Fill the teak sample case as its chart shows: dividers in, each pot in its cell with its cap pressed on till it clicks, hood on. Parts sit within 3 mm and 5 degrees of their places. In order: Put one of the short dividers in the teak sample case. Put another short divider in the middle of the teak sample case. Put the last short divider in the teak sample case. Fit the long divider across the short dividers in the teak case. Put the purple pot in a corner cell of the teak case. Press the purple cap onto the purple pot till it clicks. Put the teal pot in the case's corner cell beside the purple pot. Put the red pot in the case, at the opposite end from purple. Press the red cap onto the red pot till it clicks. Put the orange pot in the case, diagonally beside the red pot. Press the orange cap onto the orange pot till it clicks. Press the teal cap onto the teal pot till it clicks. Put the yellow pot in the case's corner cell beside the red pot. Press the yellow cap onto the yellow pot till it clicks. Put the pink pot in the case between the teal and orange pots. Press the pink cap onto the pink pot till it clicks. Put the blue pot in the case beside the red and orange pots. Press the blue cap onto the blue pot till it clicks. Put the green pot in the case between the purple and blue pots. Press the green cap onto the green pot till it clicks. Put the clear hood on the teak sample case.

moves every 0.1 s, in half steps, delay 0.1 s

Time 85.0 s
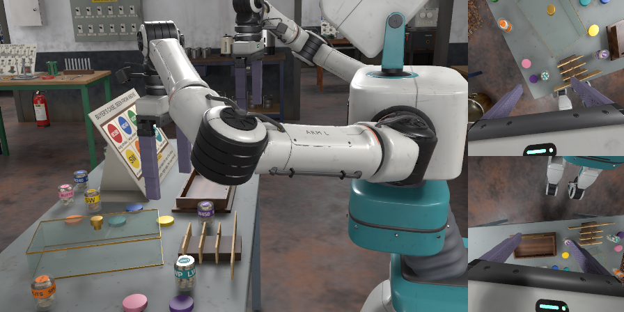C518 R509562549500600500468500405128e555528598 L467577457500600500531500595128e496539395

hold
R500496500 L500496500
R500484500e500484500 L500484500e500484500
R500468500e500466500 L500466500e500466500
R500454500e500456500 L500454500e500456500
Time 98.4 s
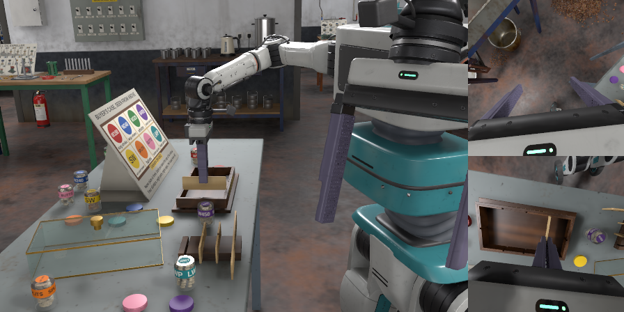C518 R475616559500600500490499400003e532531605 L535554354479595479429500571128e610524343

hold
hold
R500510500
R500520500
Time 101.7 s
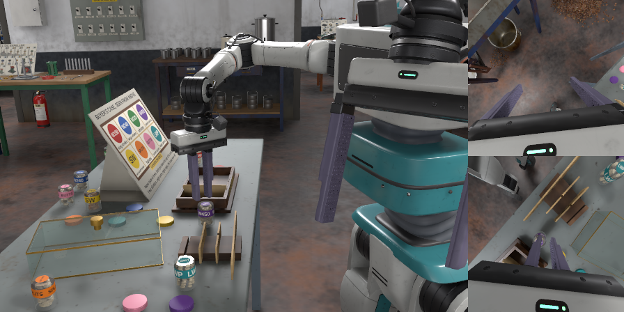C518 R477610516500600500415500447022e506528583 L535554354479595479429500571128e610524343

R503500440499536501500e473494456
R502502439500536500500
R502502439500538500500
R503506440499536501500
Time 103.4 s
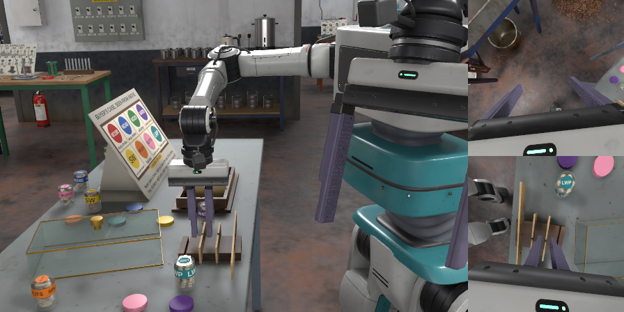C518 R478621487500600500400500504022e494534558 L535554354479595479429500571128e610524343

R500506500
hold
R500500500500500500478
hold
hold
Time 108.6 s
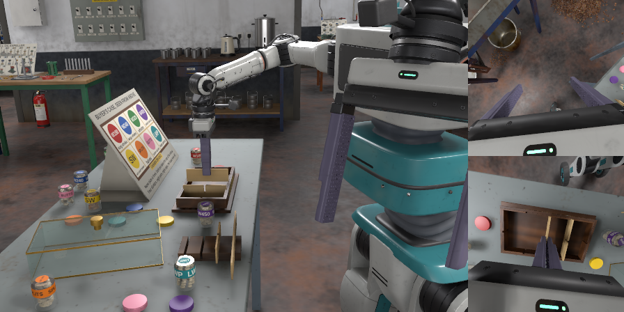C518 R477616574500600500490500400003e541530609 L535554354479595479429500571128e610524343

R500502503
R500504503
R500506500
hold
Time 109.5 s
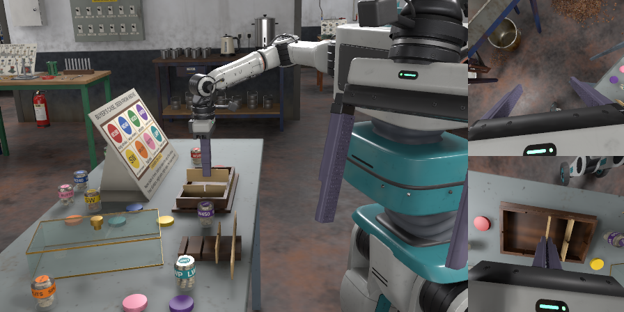C518 R477617574501600500490500400003e541531609 L535554354479595479429500571128e610524343

hold
R500498500
hold
R500500500
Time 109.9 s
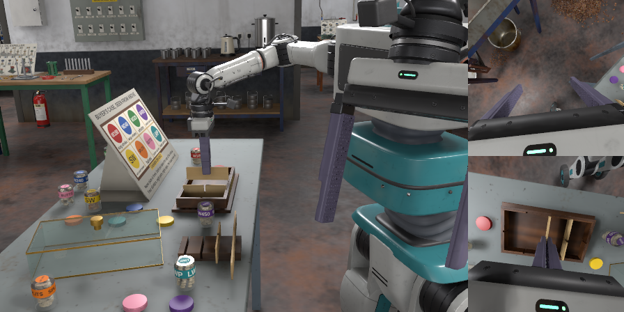C518 R477615574502600500490500400003e540530609 L535554354479595479429500571128e610524343

R500504500500500503500
R499506501
R500504500500500503500
R501504499
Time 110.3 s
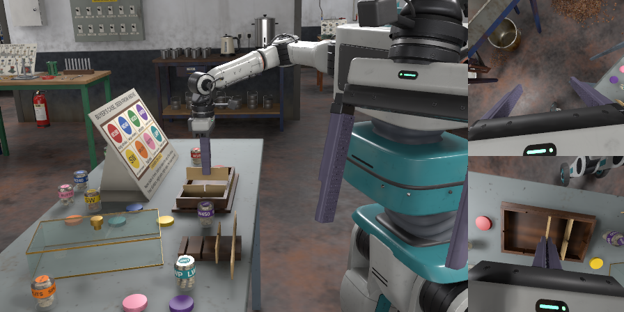C518 R477615574501600500490500400003e541530609 L535554354479595479429500571128e610524343

R501502499
R500502497
R498500496
R498502496
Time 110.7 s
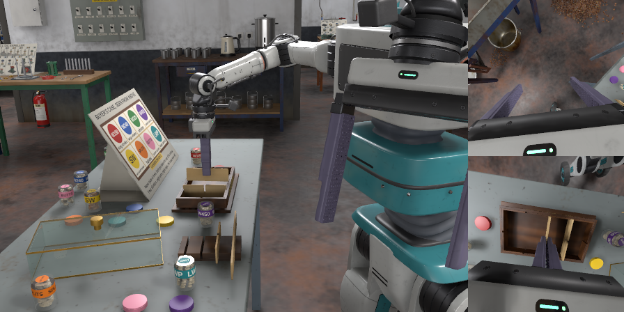C518 R477616574500600500490500400003e541530609 L535554354479595479429500571128e610524343

R500504497
R500504500
R500504500
hold
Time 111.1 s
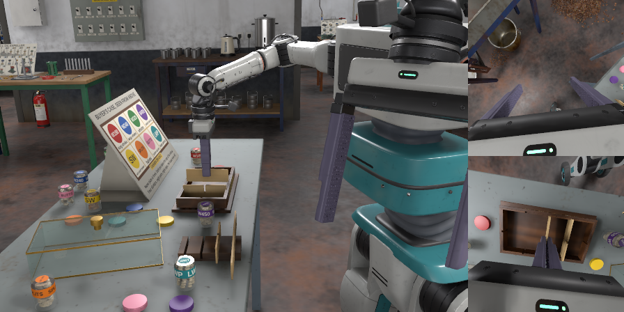C518 R477616574500600501491501400003e540531609 L535554355479595479429500571128e610524343

hold
R501494501498500496500
R501488501
R500490500500502497500
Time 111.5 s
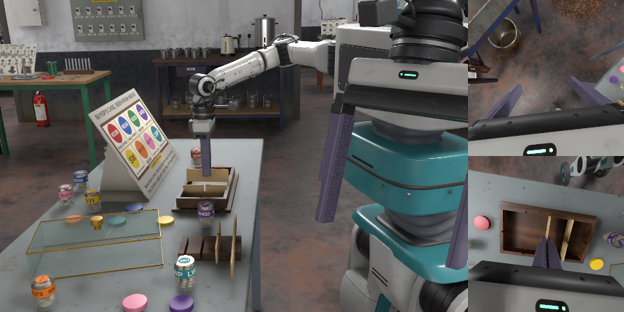C518 R477616574501600500491500400003e541531609 L535554354479595479429500571128e610524343

hold
R499498501
hold
hold
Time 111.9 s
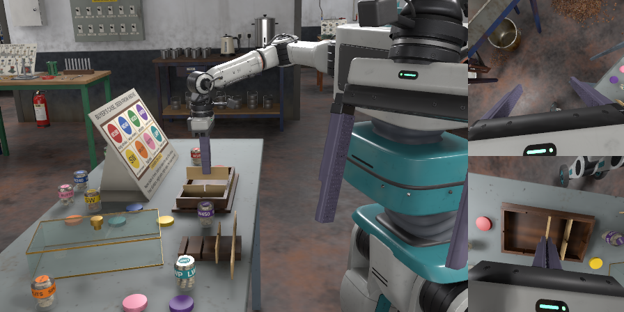C518 R477615574502600500490500401003e540530609 L535554354479595479429500571128e610524343

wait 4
R500504500
R500508497
R500510497
R500508500
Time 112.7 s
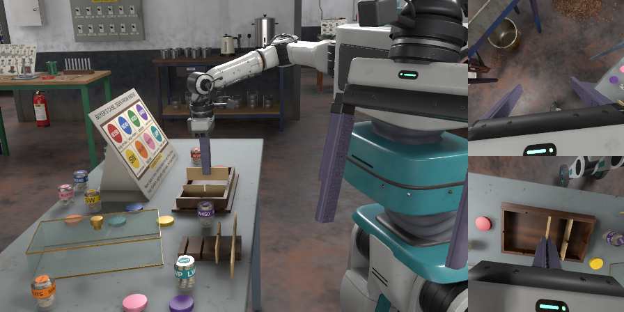C518 R477615574502600500490500401003e540530608 L535554354479595479429500571128e610524343

hold
R500504503
hold
R500506506
hold
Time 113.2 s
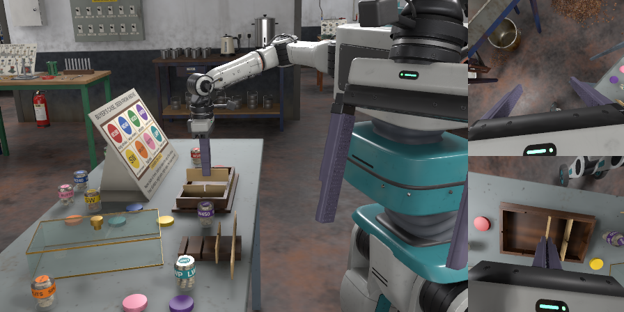C518 R477616574502600499490500401003e540531608 L535554354479595479429500571128e610524343

R502506507
R500510506
R500512503501498499500
hold
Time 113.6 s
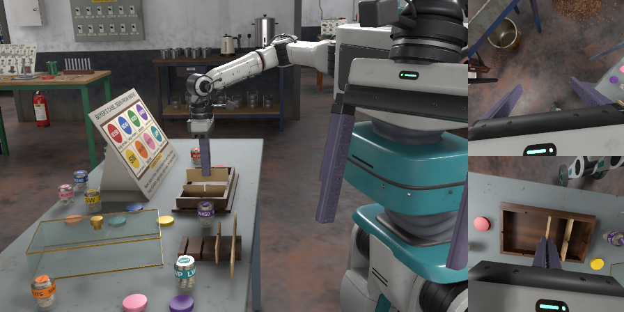C518 R477617574503600499490499401003e540531608 L535554354479595479429500571128e610524343

hold
hold
R502500504
R500494506
hold
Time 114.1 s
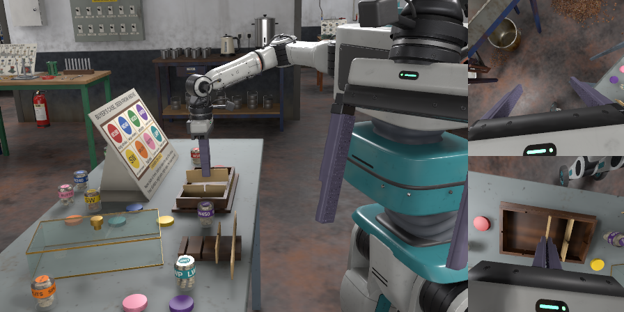C518 R477617574503600500490500400003e539531608 L535554354479595479429500571128e610524343

R500500503
hold
R500502500
R500502500
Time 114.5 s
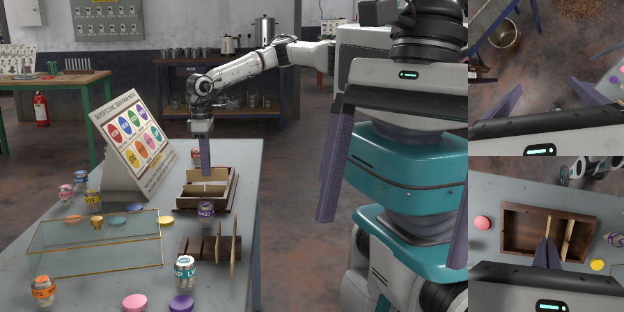C518 R477617575503600500491500400003e540531608 L535554354479595479429500571128e610524343

R501502499
R500502497
hold
R499504499
R499506501
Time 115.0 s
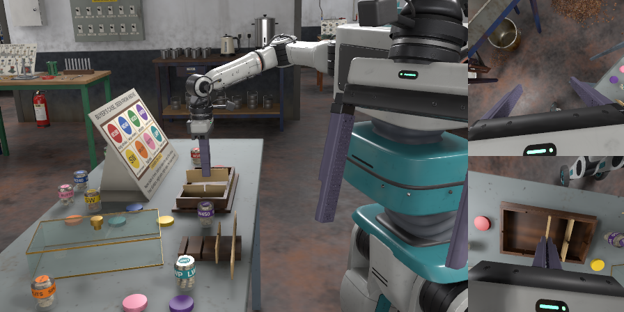C518 R477617574503600500491500400003e539531608 L535554354479595479429500571128e610524343

hold
hold
R500500500500500506500
R500494500
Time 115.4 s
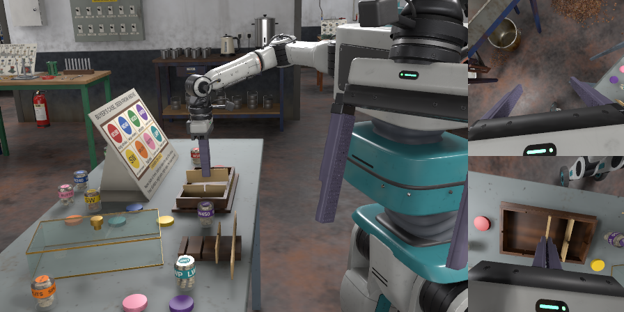C518 R477617574504600500491500400003e539531608 L535554354479595479429500571128e610524343

R500490500500500506500
R500488500500500506500
hold
hold
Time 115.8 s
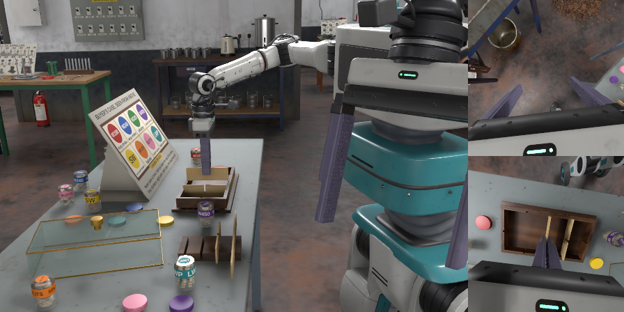C518 R477615575500600500491500400003e541530609 L535554354479595479429500571128e610524343

hold
R500504500
R501506499
R501508499
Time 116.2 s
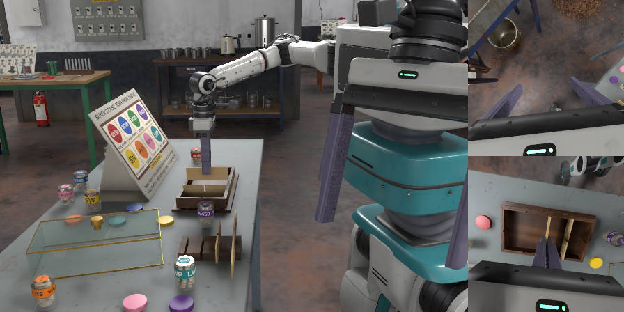C518 R477615574499600500491500400003e542530609 L535554354479595479429500571128e610524343

R500508500
hold
R499502501
R500502503
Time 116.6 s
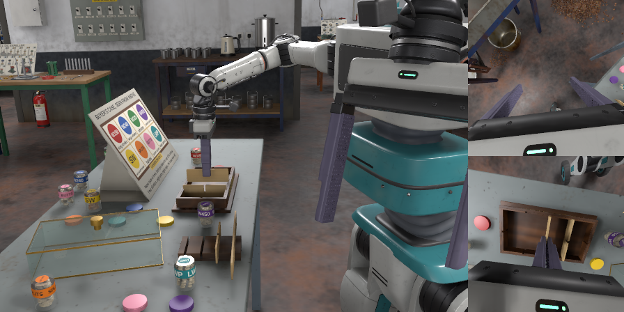C518 R477617574499600500491500400003e541531609 L535554354479595479429500571128e610524343

hold
R502502504
hold
R500504503
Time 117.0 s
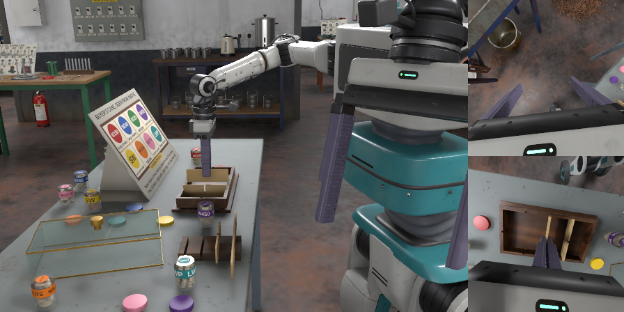C518 R477617575499600500491499400003e542531609 L535554354479595479429500571128e610524343

R500506503
R501506501
hold
hold
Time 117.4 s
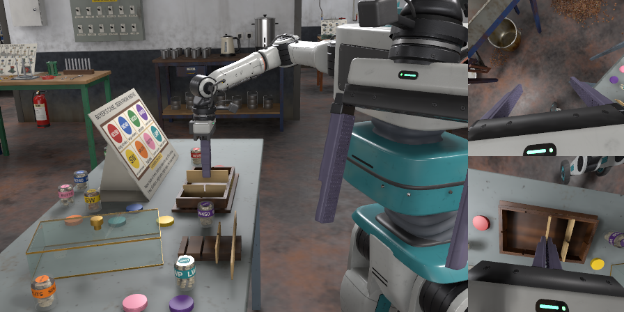C518 R477618575499600500490500400003e541531609 L535554354479595479429500571128e610524343

hold
R500510503
R501522501
R500526500
R499522501
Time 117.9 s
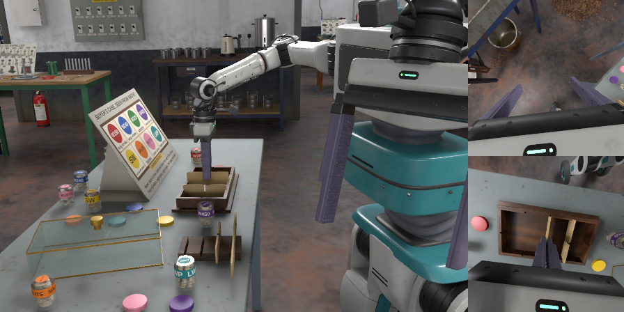C518 R477620575499600500491500400003e541531609 L535554354479595479429500571128e610524343

R499516501
R500512500500500500514
R500506500500500500513
hold
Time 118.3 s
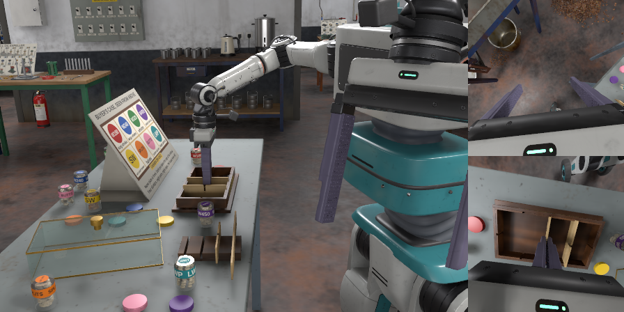C518 R477623575499600500490500400003e540531608 L535554354479595479429500571128e610524343

hold
hold
hold
hold
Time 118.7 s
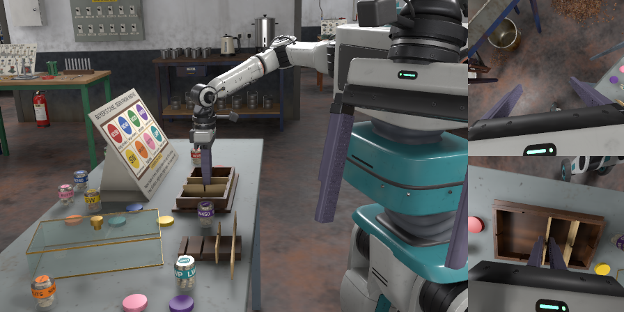C518 R477624575499600500490500400016e540531608 L535554354479595479429500571128e610524343

hold
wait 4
R501478499
R501454496500502500500
R502438483500510500500
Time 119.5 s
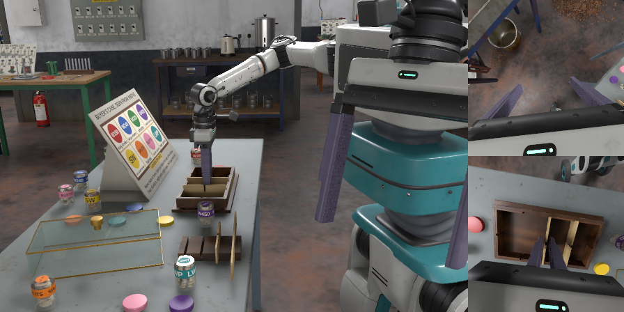C518 R477623575500600500491500400016e540531609 L535554354479595479429500571128e610524343

R504434463500518500506
R506448443501528499500
R508468429501534499500
R510484425500538500500
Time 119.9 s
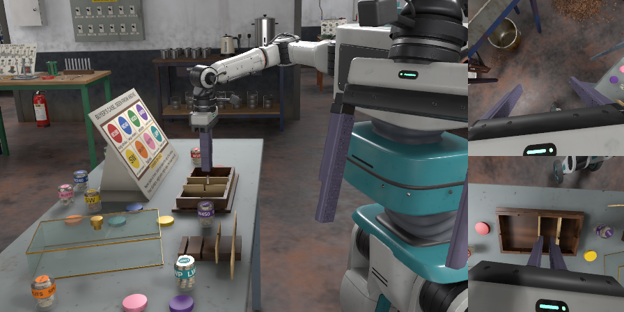C518 R478609567499600500477500403016e540530608 L535554354479595479429500571128e610524343

R510492425499538499500
R510498425499538499500
R508500423500538500500e451496474
R508500423500538500500e449494472
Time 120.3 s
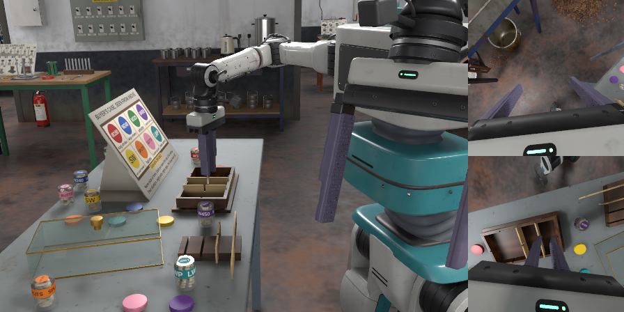C518 R480607550499600501451500413022e531530604 L535554354479595479429500571128e610524343

R508500423499538499500e451496468
R510500425499538499500
R510500425499538501500
R510500425499538501500
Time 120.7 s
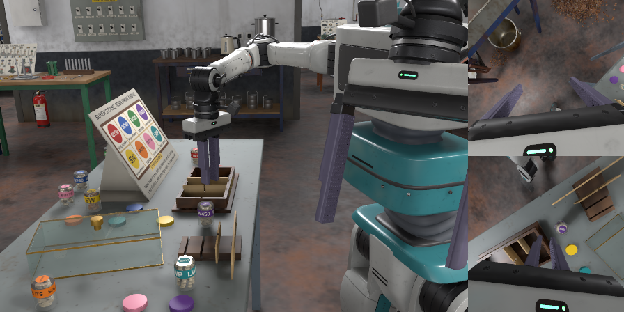C518 R481607534500600501428501430022e520530597 L535554354479595479429500571128e610524343

R508500423499538499500
R508500423499538499500
R510502425499538501500
R510502425499538501500e458498445
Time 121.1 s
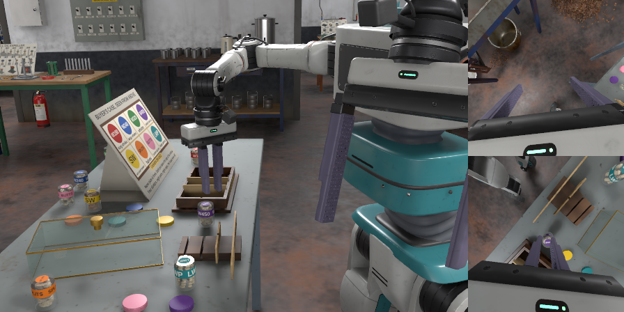C518 R483607519500600501413501451022e509530586 L535554354479595479429500571128e610524343

R510502425499538499500
R508504423499538499500
R510512425499538501500
R508524429499536501500
